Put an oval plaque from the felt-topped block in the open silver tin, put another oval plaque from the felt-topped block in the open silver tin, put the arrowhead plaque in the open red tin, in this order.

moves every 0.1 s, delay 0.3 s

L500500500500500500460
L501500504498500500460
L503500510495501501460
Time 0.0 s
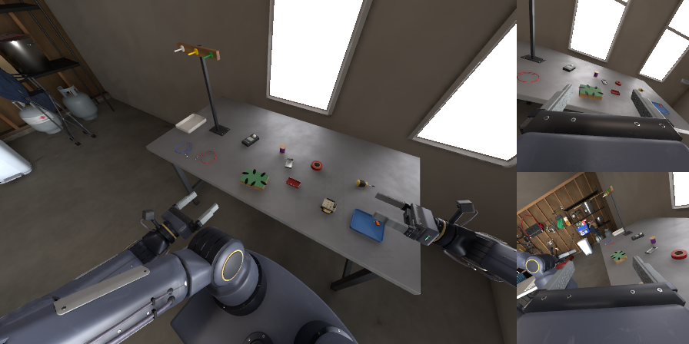C550 R588609313419507559557537574110e614550227 L456625327559507581579474445110e426559232

L505501516491503503500
L506502521487504504500
L506504525483504504460
L506505527479505505460
L506506527478505506472
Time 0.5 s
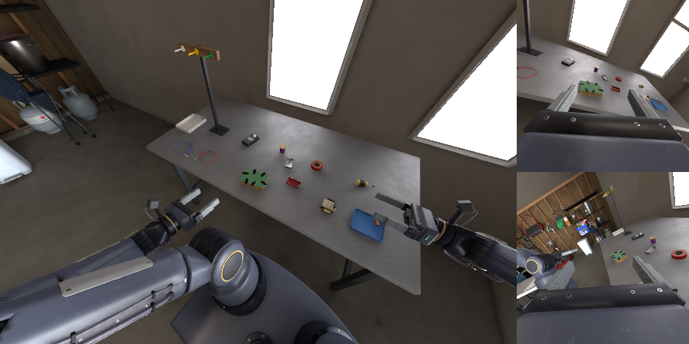C550 R589609313419507559557537574110e614550227 L458625332561517578578470445089e426554238

L506507527478505506500
R499499499 L506507525478506505500
R499499499 L506507524478506505500
L506508525478506506500
L506509525478505506500
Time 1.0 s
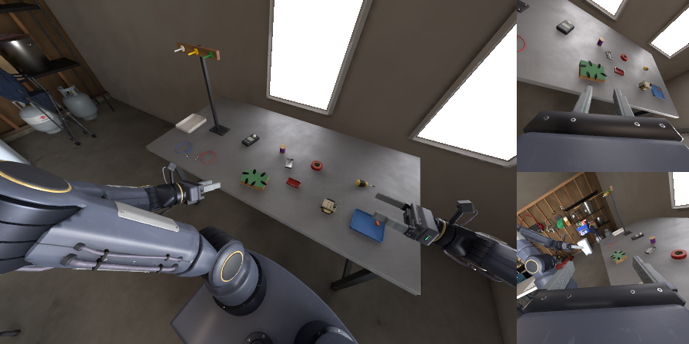C550 R589609313419507559557537574110e614550227 L461628346564548560577459451039e436535269

L506510526478505506500
L506511526478506506500
L506512527478506506500
L507514528479505505500
L508517531481505505500
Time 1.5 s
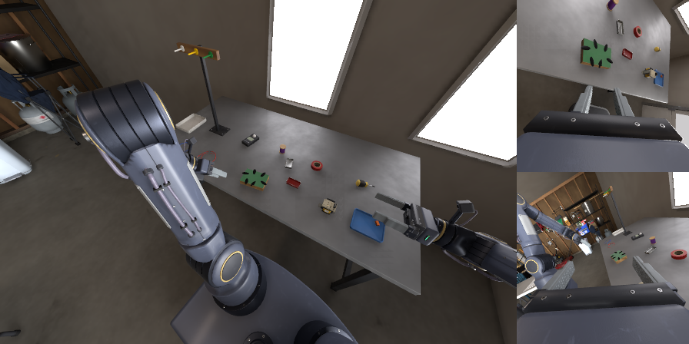C550 R588609313419507559557537574110e614550227 L465634361561576522577448464039e457531302

L510521535483505504500
L513527538489503503500
L515532540
L515533536500500500500
L514531527
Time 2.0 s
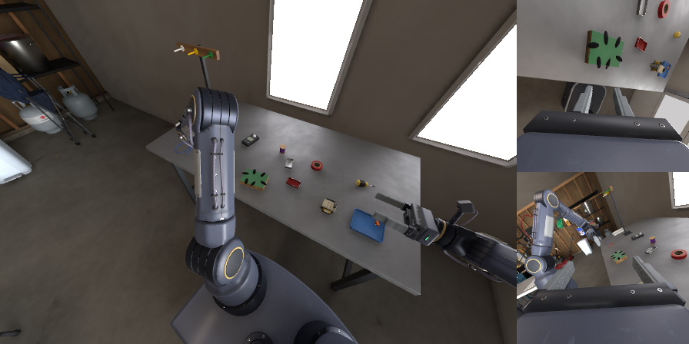C550 R588609313419507559557537574110e614550227 L469642377555583488579444476039e477547335

L514528518
L511522509e508517510
L507514503
L505508500
L503504499
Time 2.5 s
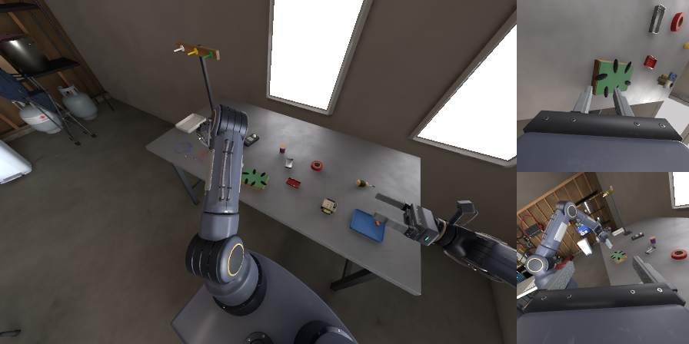C550 R588609313419507559557537574110e614550226 L477659393554583483579444477039e481566350

hold
hold
hold
hold
hold
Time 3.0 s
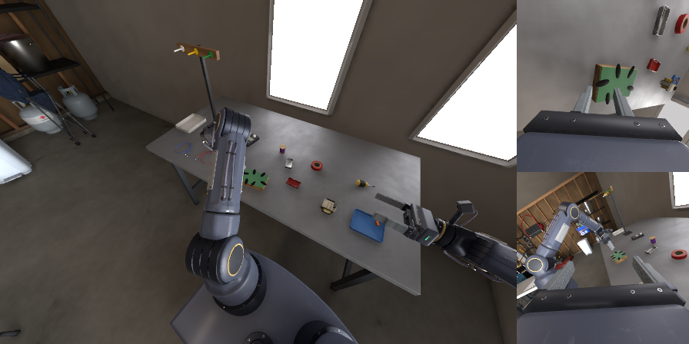C550 R588609313419507559557537574110e614550226 L480665395554583485580444477039e483569351

L499499498
hold
hold
L501500499500500500497
L505508497500500500497
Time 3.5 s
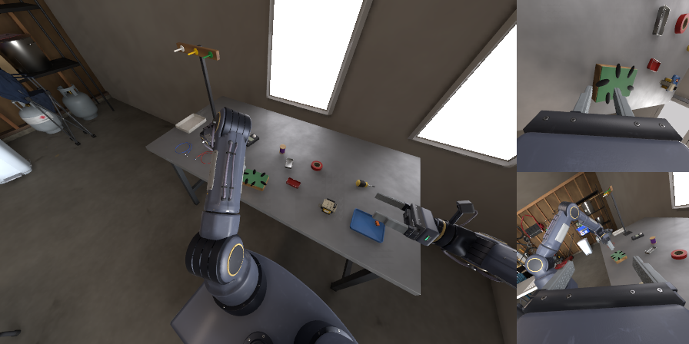C550 R588609313419507559557537574110e614550226 L479664394554583485580444477039e483569351

L510516495
L510517495
L508513496
L506508497
L504504498
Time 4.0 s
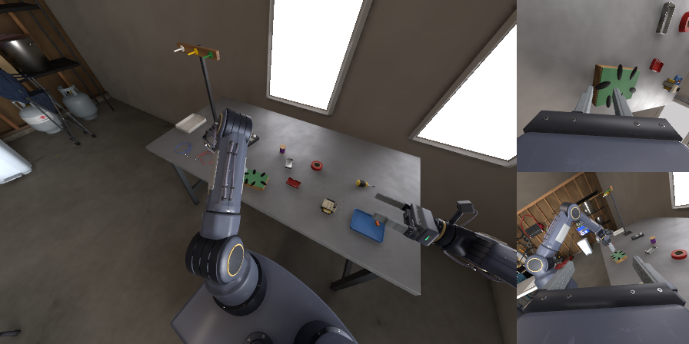C550 R588609313419507559557537574110e614550226 L482669393554583484580444477036e484570352

L502499499
L501494499
L501490499
L501488499
L501488498
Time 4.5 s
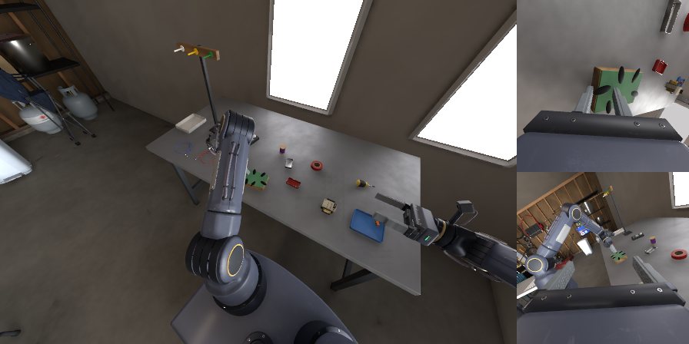C550 R588609313419507559557537574110e614550226 L485672393554583485580444477036e485572353

L502490498
L502494499
L501497499
hold
L500499499500500500464
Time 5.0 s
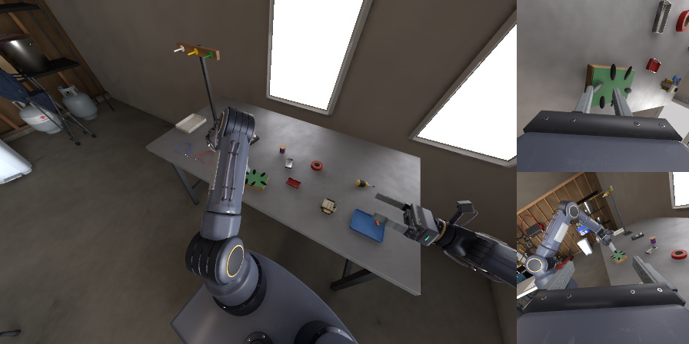C550 R588609313419507559557537574110e614550227 L485667392554583485580444477036e486568351

hold
hold
hold
hold
hold
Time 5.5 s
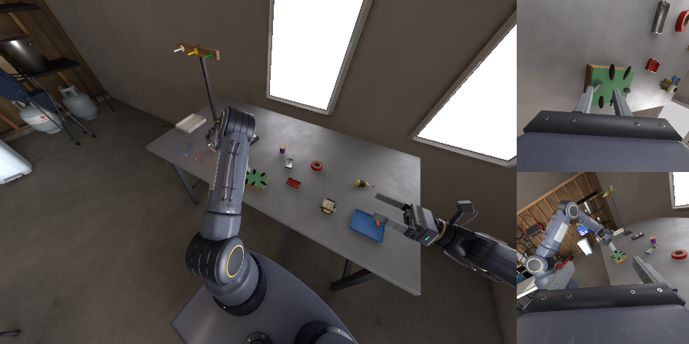C550 R588609313419507559557537574110e614550226 L486667392554583485580444477036e486568350

hold
hold
hold
hold
L499494499
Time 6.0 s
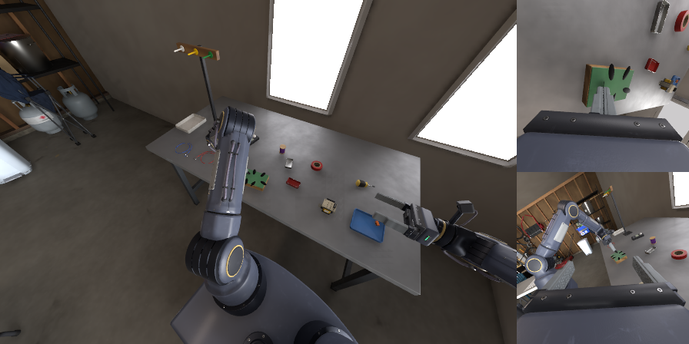C550 R588609313419507559557537574110e614550227 L486666392554583484580444477000e486568350

L500488500
L504485501502504502500
L509484503505508504500
L517485506509513507500
L523487509511517509500
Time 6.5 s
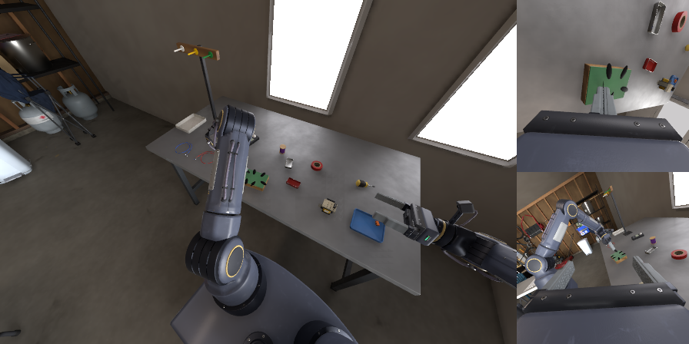C550 R588609313419507559557537574110e614550226 L486663393553583484580444476000e486566349

L527490511511519510500e528495488
L528492512512519510500e529497488
L529494512512519510500
L530495513512520510500
L529497512512519510500
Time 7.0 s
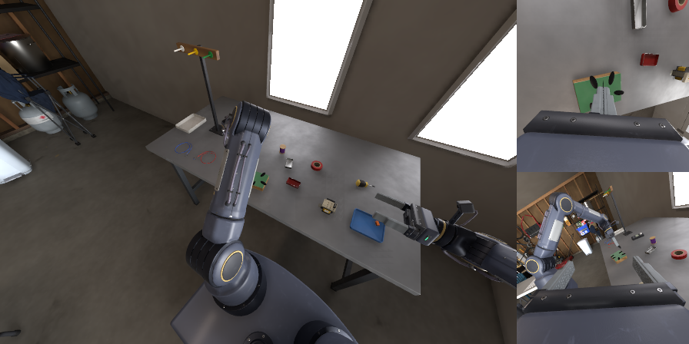C550 R588609313419507559557537574110e614550226 L497657397536592487575463445000e496560343

L530497513512520510500
L530498513512519510500
L531500513512519510500
L530501512512519510500
L530501513512519509500
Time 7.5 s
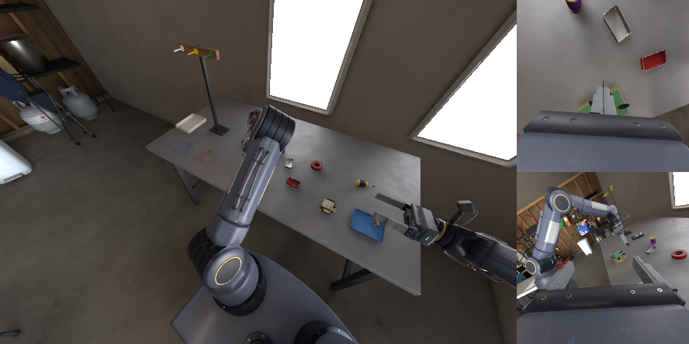C550 R588609313419507559557537574110e614550226 L512655404517599498556489418000e510560337

L530502513512520509500
L529504512512520510500
L529506512513519510500
L527507512513519509500
L523508510511517509500
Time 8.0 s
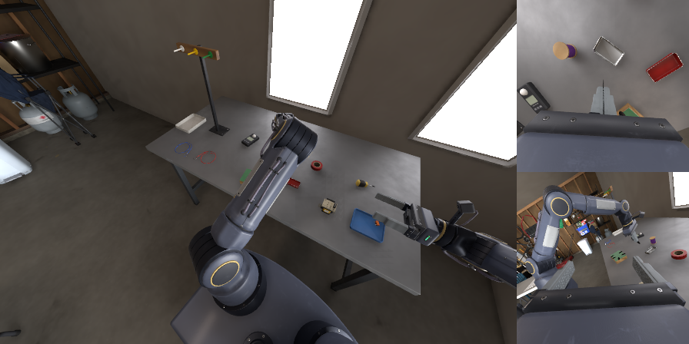C550 R588609313419507559557537574110e614550226 L530656412500598519518519403000e522564331

L518509508509514507500
L512509506507511505500
L508508503505508504500
L504507501503504502500
L501505500
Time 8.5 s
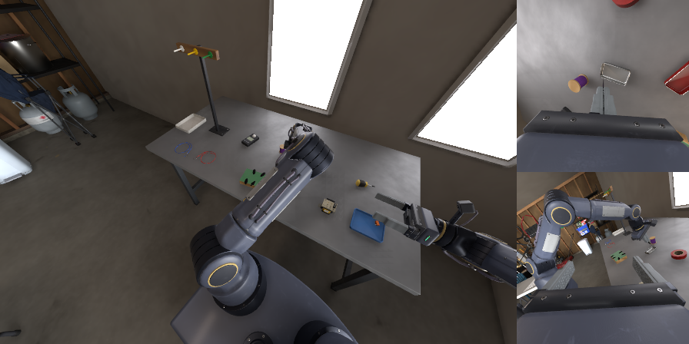C550 R588609313419507559557537574110e613550226 L542660418493592538485537408000e533572326

L499503500500501500500
L499502500
hold
hold
hold
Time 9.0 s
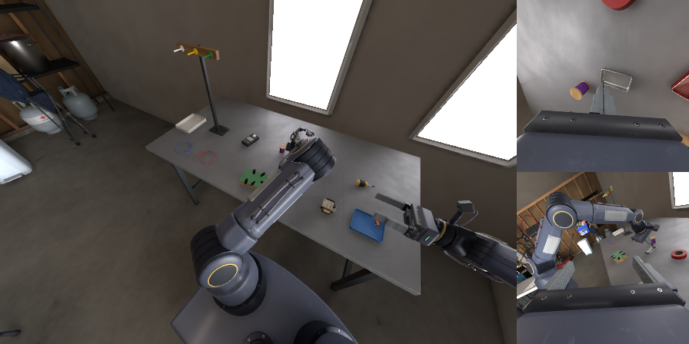C550 R588609313419507559557537574110e613550226 L545664419493590543476541412000e535574325

L498504501
L498510502
L498513501
L499512500501500500500
L499509499
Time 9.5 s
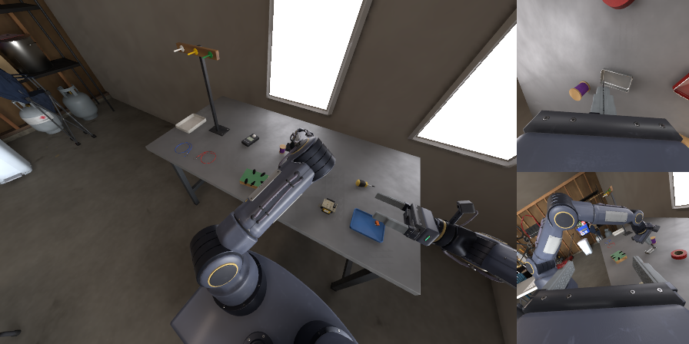C550 R588609313419507559557537574110e613550227 L545665419493590543476541412000e535575326

L499506499500500500524
L499503500
hold
hold
hold
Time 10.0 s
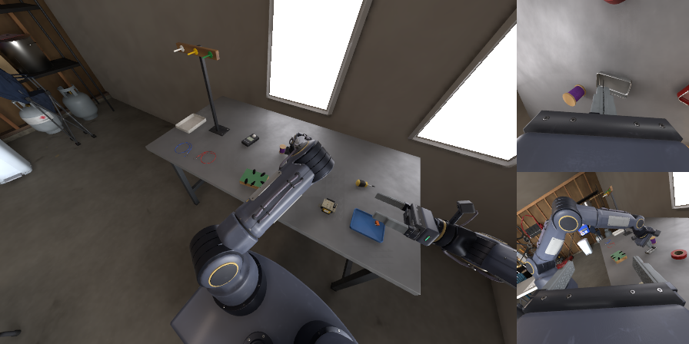C550 R588609313419507559557537574110e613550226 L545671420493590544476541412003e536579327

hold
L499500499
L498504496
L498508493
L498508492
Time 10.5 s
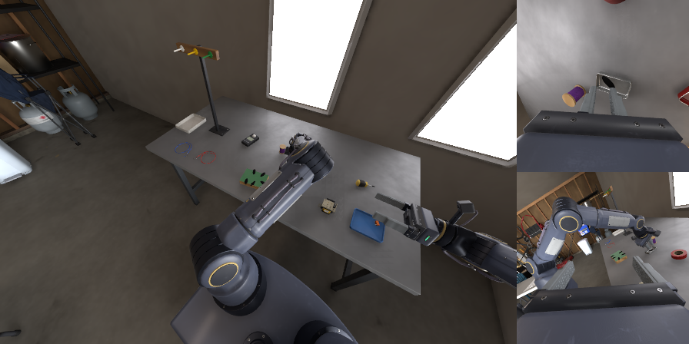C550 R588609313419507559557537574110e613550226 L545671420493590544476541412024e536579328

L497505492
L497502495
hold
L499500499
hold
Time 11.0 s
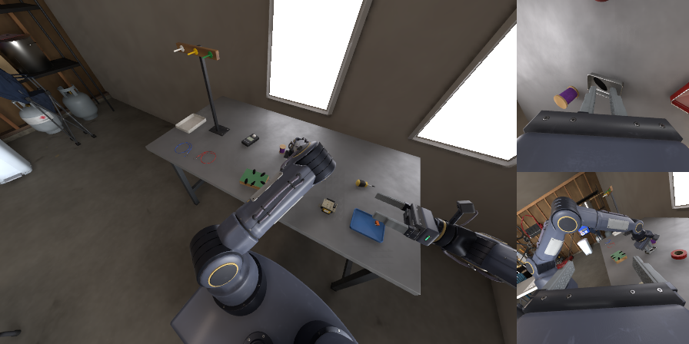C550 R588609313419507559557537574110e613550226 L544675417493590544476541412024e537579326

hold
hold
L500492497
L499483495500500499503
L494476491501500499500e499482489
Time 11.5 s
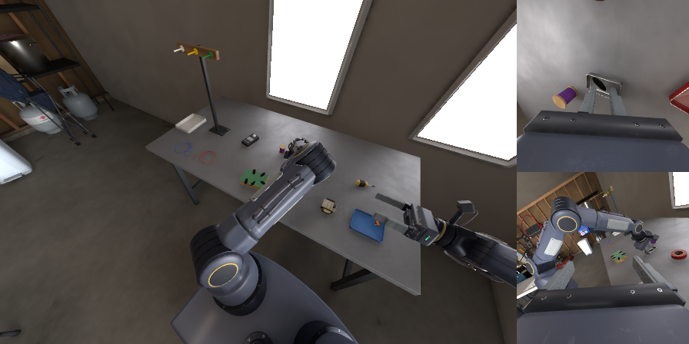C550 R588609313419507559557537574110e613550226 L544675416493590544476541412024e537579326

L486475488502501498500
L476475481504502497500
L465478473506502496500
L459483469506501495500
L455488467506501495500
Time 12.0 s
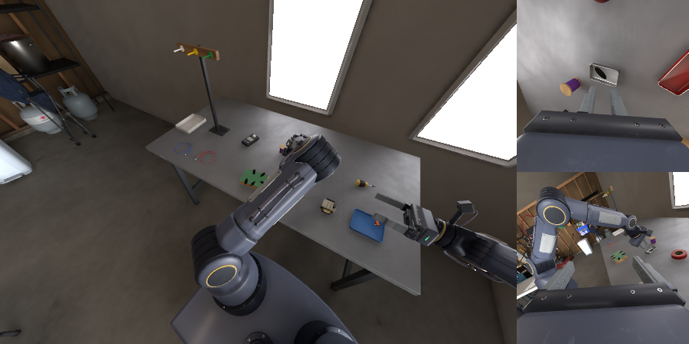C550 R588609313419507559557537574110e613550226 L540665412496589546476544413027e535570322

L455493467505502496500
L454496467505502496500
L454498468506502496500
L454500468506502496500
L454502468506502495500e435492511
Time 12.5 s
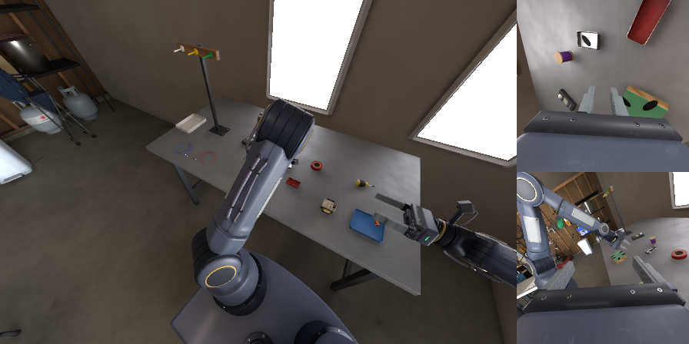C550 R588609313419507559557537574110e614550227 L518658395505583556477555420027e514546318

L456504470506502495500e445499509
L462507474505502496500e458505510
L468509478505502496500e470509513
L477510485504502496500e482512516
L484511491
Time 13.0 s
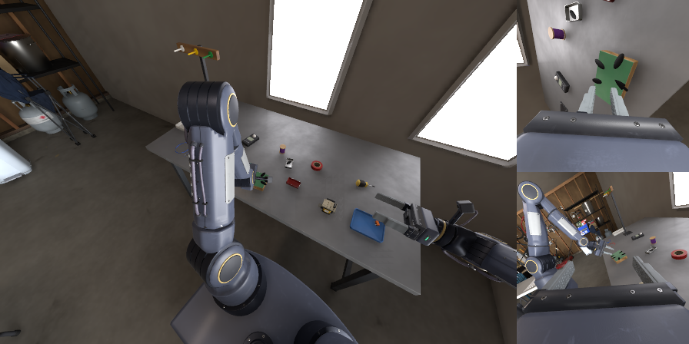C550 R588609313419507559557537574110e614550227 L496659380513576564479565427027e479539323

L491510495501501499500
L496506498
L499503500
L500501500
hold
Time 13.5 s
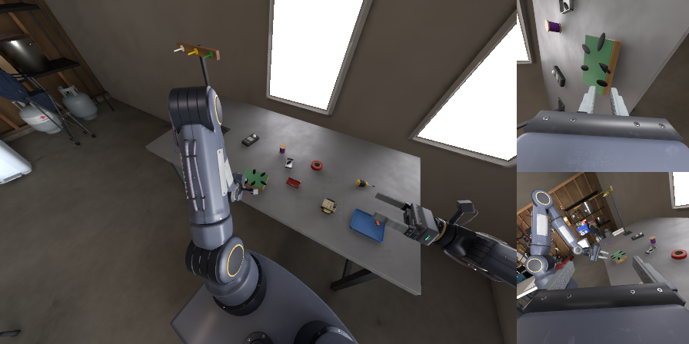C550 R588609313419507559557537574110e614550227 L484664372519571568481571432027e469544331

hold
hold
L501508509
L503516517
L503516516
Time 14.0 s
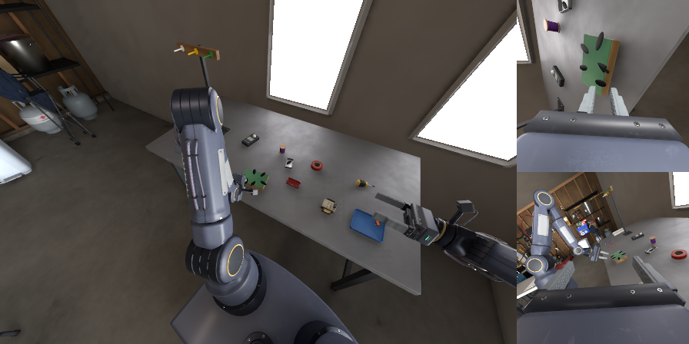C550 R588609313419507559557537574110e614550227 L484665373519571568481571432027e469545332

L502511510
L502507506
L501504504
L500499502
L500495501
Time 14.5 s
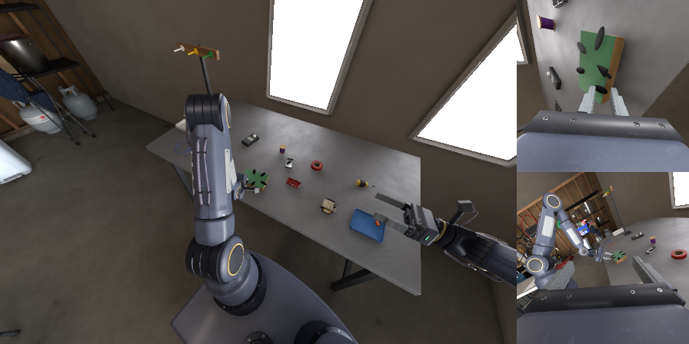C550 R588609313419507559557537574110e614550227 L486672379519571568481571432027e472551339

L500491500
L500489500
L500490501
L500493502
L500496501
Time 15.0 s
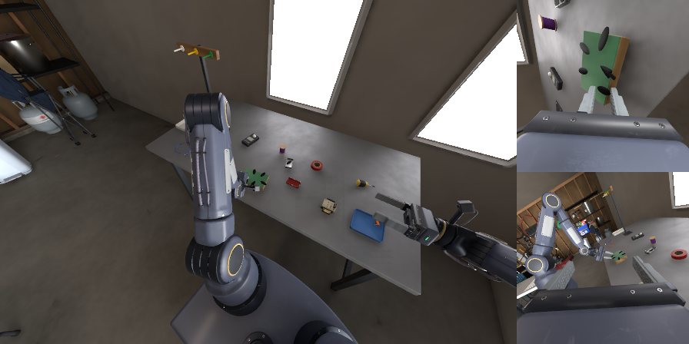C550 R588609313419507559557537574110e614550227 L486671381519571568481571432027e472551338

L500498500
hold
L500499499501499500473
hold
L500499499500500500500
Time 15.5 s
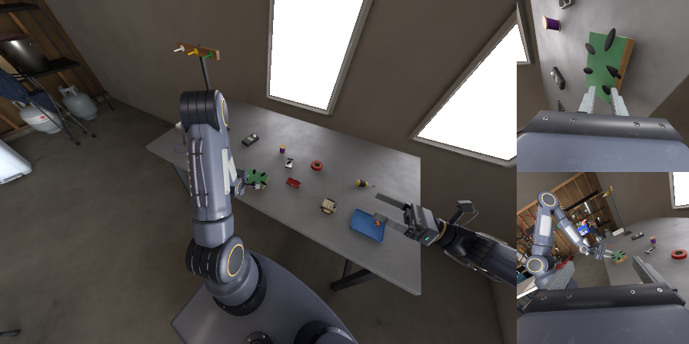C550 R588609313419507559557537574110e614550227 L486668381519571568481570432027e471548336

hold
hold
hold
L499501499
hold
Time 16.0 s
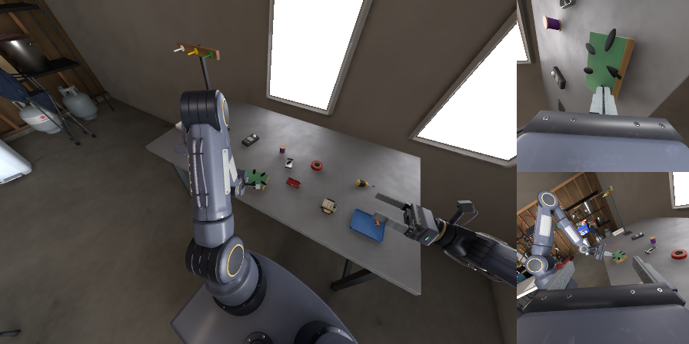C550 R588609313419507559557537574110e614550227 L486667382519570568481571432001e472548336

hold
L499495499
L501489499499500500500
L508482504498501499500
L517480511496501499500
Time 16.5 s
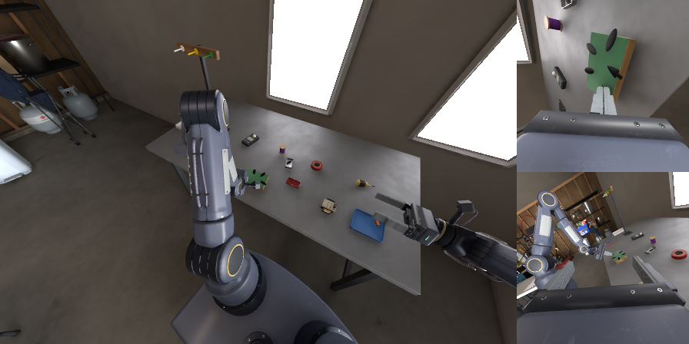C550 R588609313419507559557537574110e614550227 L486667382519570569481571432000e472548336

L531481520493501499500
L544485527491502499500
L550489530491503499500
L551493530491503499500
L550496530492502499500
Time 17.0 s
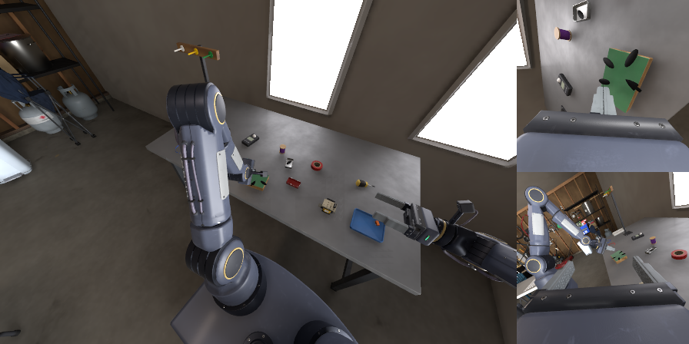C550 R588609313419507559557537574110e614550227 L497658389521575562481566427000e472541327

L551498531492502498500
L551502531491503498500
L550505531491503498500e524528524
L544508528492502499500e522530524
L536509523494501499500
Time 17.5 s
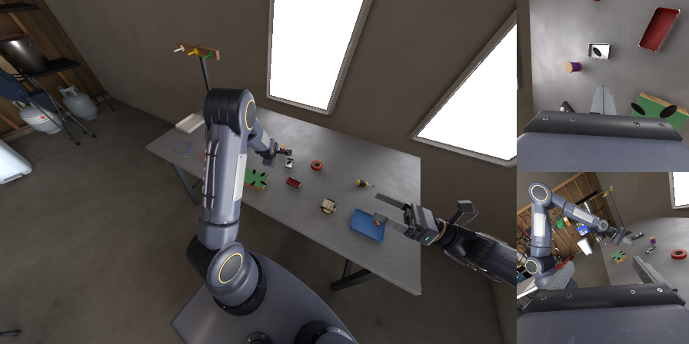C550 R588609313419507559557537574110e614550227 L525656406525584548479553418000e487545331

L525511516496501499500
L517512510497501499500
L509509505498501499500
L503506502
L500503500
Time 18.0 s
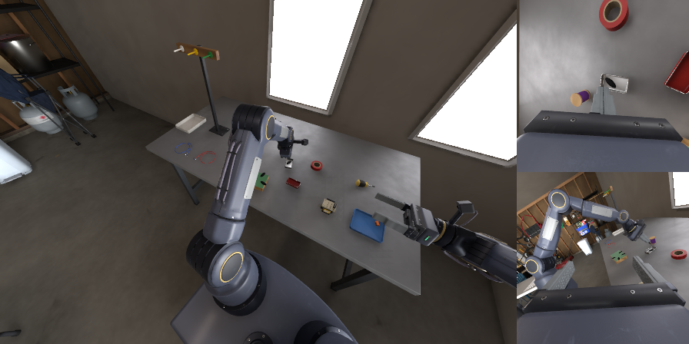C550 R588609313419507559557537574110e614550226 L545662418528589535477542412000e498560342

L499502499
L499500499
hold
hold
L499504499
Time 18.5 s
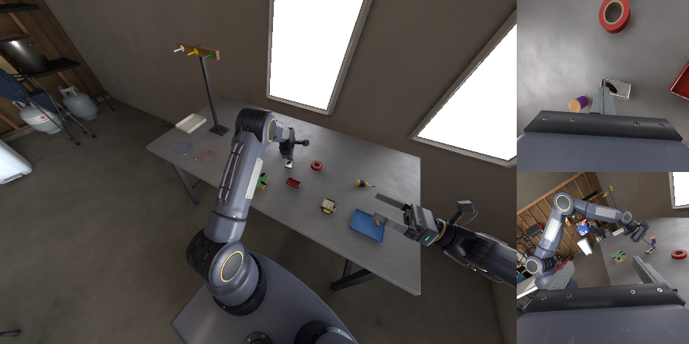C550 R588609313419507559557537574110e614550226 L547665419529589534476541412000e499564345

L499510499
L499513499
L499512500
L499509499
L500506499500500500524
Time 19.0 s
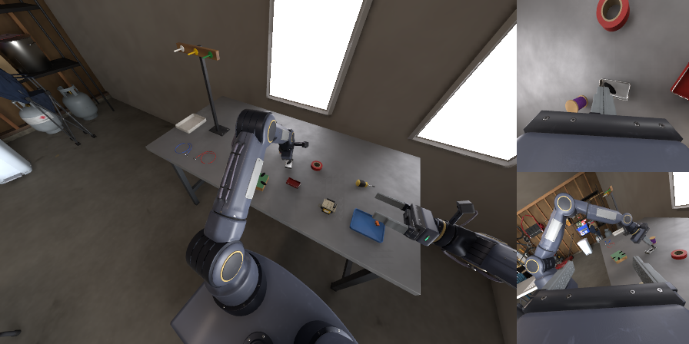C550 R588609313419507559557537574110e614550226 L547667419529589534476541412000e500565345

hold
L499500500
hold
hold
hold
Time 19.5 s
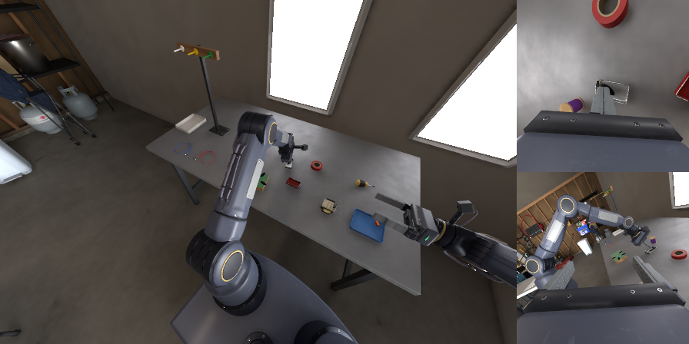C550 R588609313419507559557537574110e614550226 L547671419529589534476541412000e500568347

L500500499
L499504496
L498508493
L497508491
L497505492
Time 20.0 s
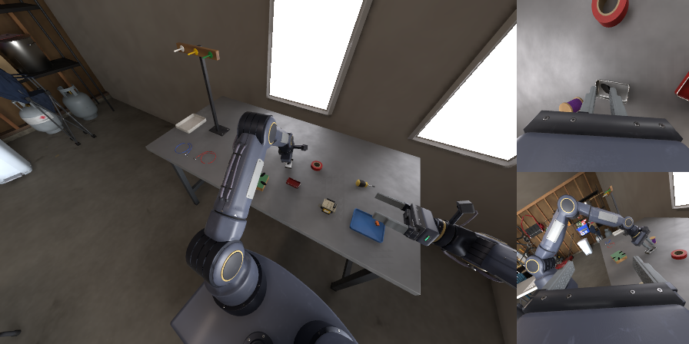C550 R588609313419507559557537574110e614550226 L547672419529589534476541412024e500568347

L498502494
hold
hold
hold
L498492498
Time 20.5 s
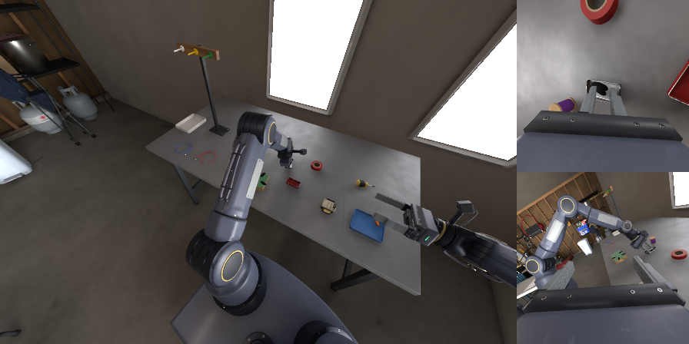C550 R588609313419507559557537574110e614550226 L546675416529589534476541412024e500568347

L496484496500499500491
L492477492499496499500
L488475488497491498500
L479476482496485497500
L471478476495481495500
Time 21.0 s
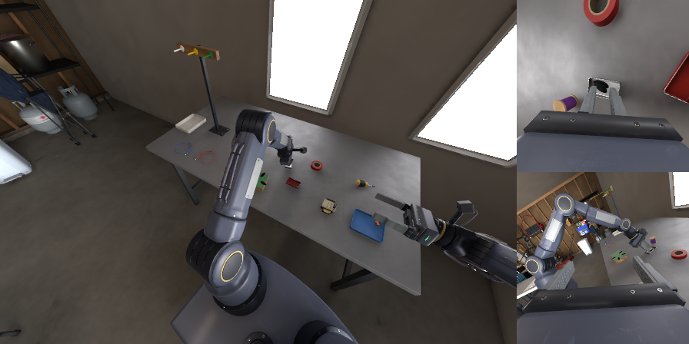C550 R588609313419507559557537574110e614550226 L544671415529590534478541412024e500565345

L465482471494478494500
L464487470493478495500
L464491470493478495500
L464493470493478495500
L464495470494478495500
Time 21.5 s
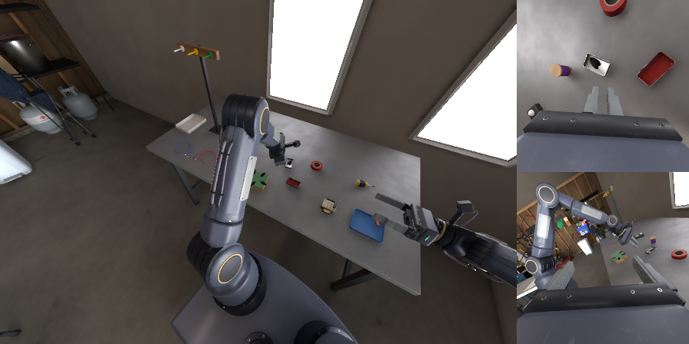C550 R588609313419507559557537574110e614550227 L531659403525590535511533406015e494550335

L464497469494478495500
L464499470494478495500
L463501469493477495500
L465503470493478495500
L467506473494479495500
